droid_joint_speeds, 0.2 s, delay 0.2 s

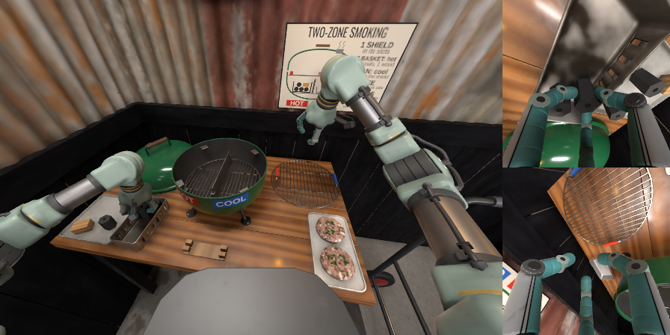R joints 82 26 -47 80 107 -138 -25, 661 -215 265, 42 0 -91, -37 91 -18, 40, tips 0 -28 146, 24 14 146, -24 14 147. L joints 57 57 -57 106 103 -128 46, 491 408 48, 13 26 -96, -78 62 6, 30, tips 0 22 146, 20 -11 146, -21 -12 146. Torso joints 268. Base. Head 0 40. Camera 111 1 570, 76 0 -65, 0 -100 0

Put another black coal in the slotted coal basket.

[0.00, 0.00, 0.00, 0.00, 0.00, 0.00, 0.00, 0.72, 0.000, 0.000, 0.000, 0.000, 0.000, 0.000, 0.000, 0.000, 0.000, 0.00, 0.00, 0.00, 0.00, 0.00, 0.00, 0.00, 0.74, 0.000, 0.015, 0.001, 0.010, -0.011, 0.001, -0.013, -0.008, 0.001, 0.000, 0.000, 0.000, 0.00, 0.00, 0.00]
